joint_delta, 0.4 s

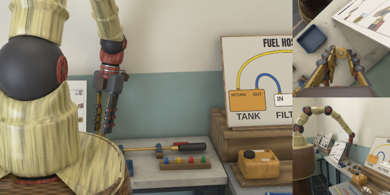R joints 11 32 46 64 8 52 -161, 600 -74 115, -21 15 -96, 59 81 0, 27. Torso joints 412. Camera -774 -200 748, 93 -1 -36, -2 -100 -1

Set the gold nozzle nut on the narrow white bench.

R500501499499500500501473
